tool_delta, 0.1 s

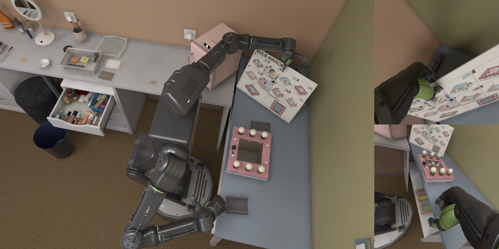R 121 1321 305, -14 96 23, 80 -3 61, 26, tips 15 18 124, 15 75 126, 6 43 74, -10 40 66, -21 39 59. L 571 1184 1048, -12 98 -13, -64 -18 -75, 0, tips 14 -41 123, 23 -52 126, 5 -53 125, -10 -44 56, -22 -41 51. Base. Camera 1441, 0 87 49, 100 0 0

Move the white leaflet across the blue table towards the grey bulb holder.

R500500500500500500499t500500500i500500500m500500500r500500500l499500500 L502491503499499501500t508473486i497517492m500514492r500500500l500500500 B500500500
